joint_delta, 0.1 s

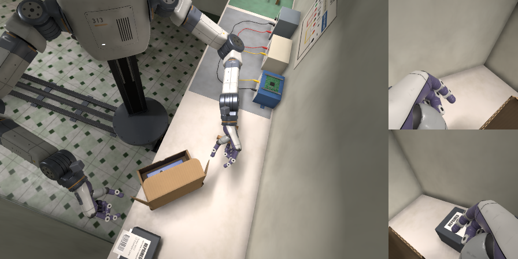R joints 68 49 -78 88 47 -29 98, 713 -179 1005, 31 72 -62, 92 -40 0, 30, tips 15 16 124, 15 78 125, 6 43 74, -10 40 66, -22 39 60. L joints 50 49 -52 93 45 -38 88, 698 214 1006, 36 -70 -62, -89 -45 0, 30, tips 15 -16 124, 15 -78 126, 7 -44 74, -10 -41 66, -21 -39 60. Torso joints 731. Base. Camera 831 -33 1720, -36 26 -90, 39 91 10

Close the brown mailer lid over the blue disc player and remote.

R538475456415633552375501t500499500i500500500m500500500l500500500 L540481473416604538386501t500500500i500500500m499500500r500500499l500500500 B500500500
